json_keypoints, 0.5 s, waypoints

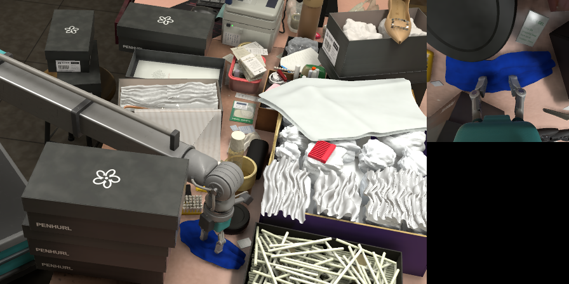R 961 366 768, 1 -10 -99, 99 11 0, 38. Camera 1658 -247 1913, -57 48 -67, 59 80 7
{"arm": {"points": [959.3, 378.7, 887.7, 932.0, 362.9, 768.4, 989.4, 369.4, 768.4]}}

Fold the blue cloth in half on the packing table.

{"arm": {"points": [959.9, 378.9, 880.7, 932.6, 362.8, 761.4, 990.0, 369.4, 761.4]}}
